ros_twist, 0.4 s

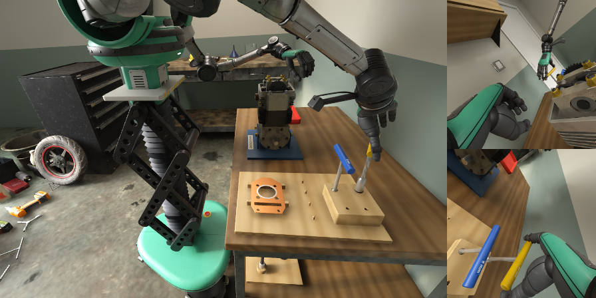R 627 -258 967, 40 -16 -90, 31 95 -3, 96, tips 23 -9 121, 23 117 119, 3 119 124, -15 130 111, -33 115 94. L 534 166 1041, 32 -49 -81, -42 69 -59, 16, tips 15 -31 124, 21 -62 125, 4 -62 125, -12 -63 122, -28 -65 109. Base. Camera 313 -736 1242, -11 85 -51, 99 9 -6

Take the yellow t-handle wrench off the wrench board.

right_twist: {linear: {x: -0.011, y: 0.074, z: 0.148}, angular: {x: 0.00, y: -0.01, z: -0.14}}
right_gripper: {position: 0.096}
right_thumb: {thumb_x: 0.000, thumb_y: 0.000, thumb_z: 0.000}
right_index: {index_x: 0.000, index_y: 0.000, index_z: 0.000}
right_middle: {middle_x: 0.000, middle_y: 0.000, middle_z: 0.000}
right_ring: {ring_x: 0.000, ring_y: 0.000, ring_z: 0.000}
right_little: {little_x: 0.000, little_y: 0.000, little_z: 0.000}
left_twist: {linear: {x: 0.000, y: 0.000, z: 0.000}, angular: {x: 0.00, y: 0.00, z: 0.00}}
left_gripper: {position: 0.016}
left_thumb: {thumb_x: 0.000, thumb_y: 0.000, thumb_z: 0.000}
left_index: {index_x: 0.000, index_y: 0.000, index_z: 0.000}
left_middle: {middle_x: 0.000, middle_y: 0.000, middle_z: 0.000}
left_ring: {ring_x: 0.000, ring_y: 0.000, ring_z: 0.000}
left_little: {little_x: 0.000, little_y: 0.000, little_z: 0.000}
cmd_vel: {linear: {x: 0.000, y: 0.000}, angular: {z: 0.000}}
